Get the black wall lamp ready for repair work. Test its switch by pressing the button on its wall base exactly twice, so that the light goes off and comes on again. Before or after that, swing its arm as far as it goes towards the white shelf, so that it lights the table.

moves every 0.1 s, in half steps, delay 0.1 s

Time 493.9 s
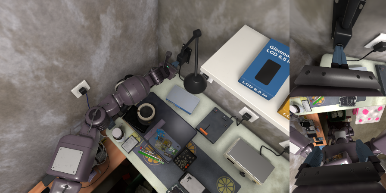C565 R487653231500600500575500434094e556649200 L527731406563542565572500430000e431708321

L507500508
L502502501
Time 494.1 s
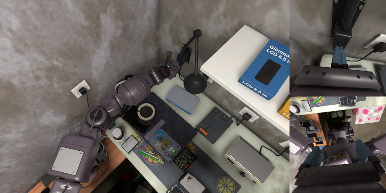C565 R487653231500600500575500434094e556649200 L528731406563542565572500431000e433708320

hold
hold
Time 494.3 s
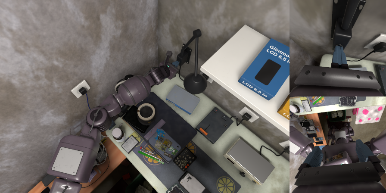C565 R487653231500600500575500434094e556649200 L528731406563542565572501430000e432708320

L502502501
hold
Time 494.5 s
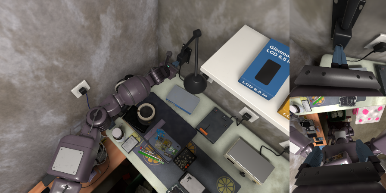C565 R487653231500600500575500434094e556649200 L528731406563542565572500431000e432708320

hold
L500500500
L496500498
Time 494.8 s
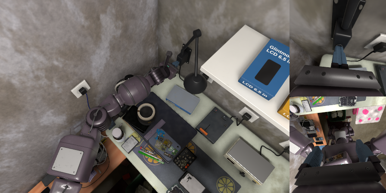C565 R487653231500600500575500434094e556649200 L528731406563542565572500431000e432708320

L492500494
L492500494
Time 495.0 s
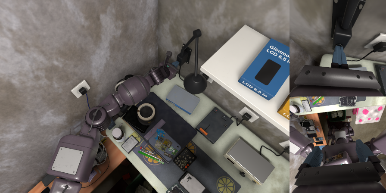C565 R487653231500600500575500434094e556649200 L527731405563542565572500430000e431708321

hold
hold
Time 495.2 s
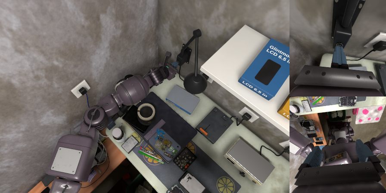C565 R487653231500600500575500434094e556649200 L526731405563542565572500431000e429708321

hold
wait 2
L502500501
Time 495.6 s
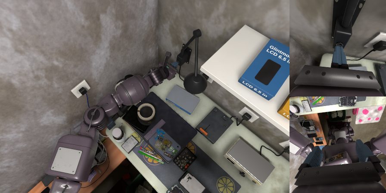C565 R487653231500600500575500434094e556649200 L526731405563542565572500431000e429708321

L504500505
L507500508
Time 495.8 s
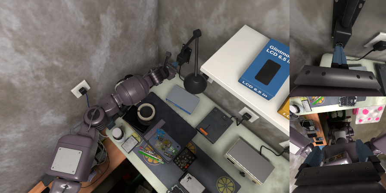C565 R487653231500600500575500434094e556649200 L527731405563542565572500431000e430708321

L507500508498500499500
L506500505
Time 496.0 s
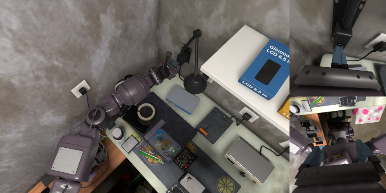C565 R487653231500600500575500434094e556649200 L527731406563542565572500430000e431708321

L507500508
L511500510
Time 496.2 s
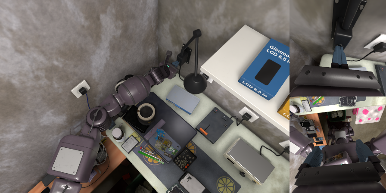C565 R487653231500600500575500434094e556649200 L528731406563543565572500430000e432708320

L502502501
hold
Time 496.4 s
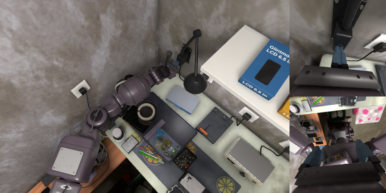C565 R487653231500600500575500434094e556649200 L528731406563543565572500430000e433708320

L499500502
L502500501
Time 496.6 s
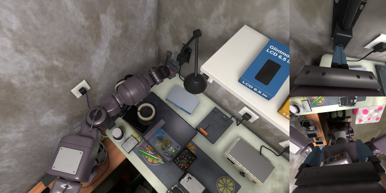C565 R487653231500600500575500434094e556649200 L527731406563542565572500430000e432708320

hold
hold
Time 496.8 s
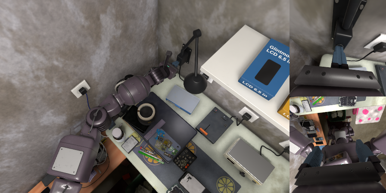C565 R487653231500600500575500434094e556649200 L527731406563542565572500430000e432708320

L497498496
L493498492
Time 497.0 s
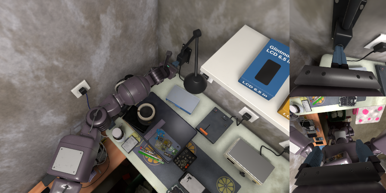C565 R487653231500600500575500434094e556649200 L527731406563542565572500430000e432708320

L492498494
hold
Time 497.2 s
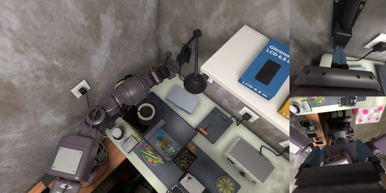C565 R487653231500600500575500434094e556649200 L527731405563542565572500431000e430708321

L500502500
hold
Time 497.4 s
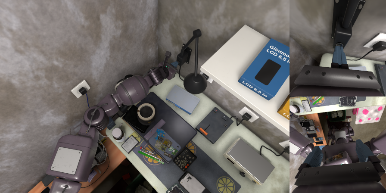C565 R487653231500600500575500434094e556649200 L526730405563542565572500430000e429708321

hold
hold
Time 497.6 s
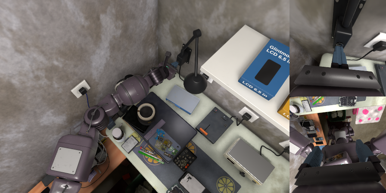C565 R487653231500600500575500434094e556649200 L526731405563542565572500431000e429708321

L491496491500500500540
L482492482500500500540
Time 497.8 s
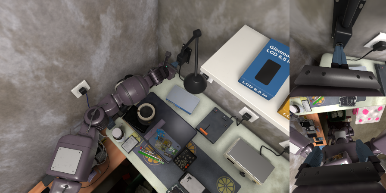C565 R487653231500600500575500434094e556649200 L526731405563542565572500431000e429708321

L474484471500500500540
L472476459500500500540
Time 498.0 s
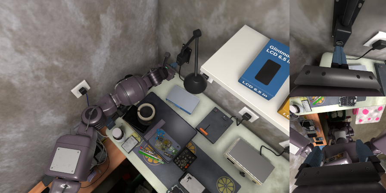C565 R487653231500600500575500434094e556649200 L525730403563542565572500431000e425708322

L476472451500500500540
L479472453500500500540
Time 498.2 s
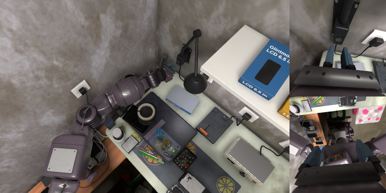C565 R487653231500600500575500434094e556649200 L522727399563542565572500431029e419707323

L488476462499500502540
L494484472499502502536
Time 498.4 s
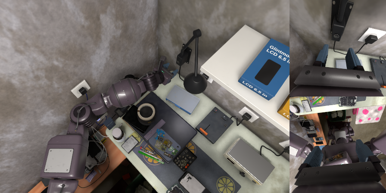C565 R487653231500600500575500434094e556649200 L519724393563542565572500431058e413706324

L498492486500502500500e490488502
L497498496
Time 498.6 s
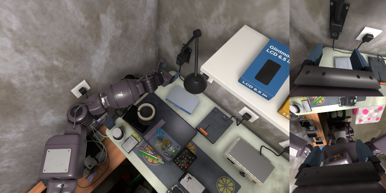C565 R487653231500600500575500434094e556649200 L519722390563543565572500431087e411705324

hold
hold
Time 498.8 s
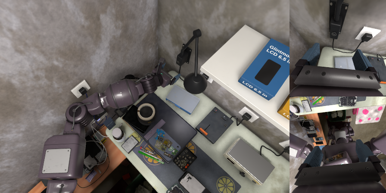C565 R487653231500600500575500434094e556649200 L518722390563543565572500430094e410704324

hold
hold
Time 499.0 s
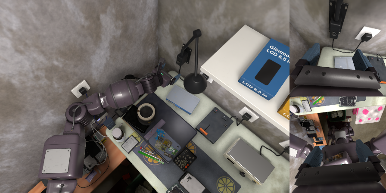C565 R487653231500600500575500434094e556649200 L518722390563543565572500430094e410704324

hold
hold
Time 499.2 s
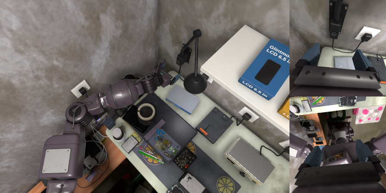C565 R487653231500600500575500434094e556649200 L518722390563543565572500430094e410704325

hold
hold
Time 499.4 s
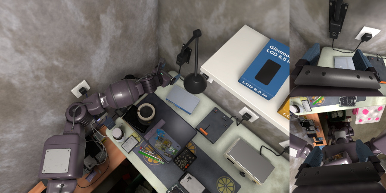C565 R487653231500600500575500434094e556649200 L518722390563543565572500430094e410704324

hold
hold
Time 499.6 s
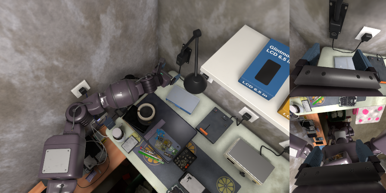C565 R487653231500600500575500434094e556649200 L518722390563543565572500430094e410704324

done
